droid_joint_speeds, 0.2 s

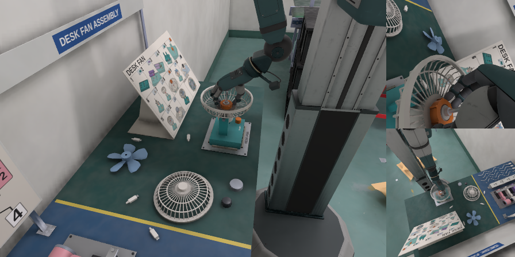R joints 96 71 129 -64 -23, 24 -377 153, -24 -12 -96, 22 -97 7, 39, tips 15 19 124, 21 75 125, 4 71 125. Torso joints 939. Base. Camera 728 -350 608, -76 -16 -63, -17 98 -4

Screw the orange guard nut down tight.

[0.15, -0.10, -0.03, 0.35, 1.58, 0.76, 0.002, 0.042, -0.004, 0.000, -0.031, 0.001, 0.004, 0.017, 0.000, 0.000, 0.000, 0.000, 0.00]
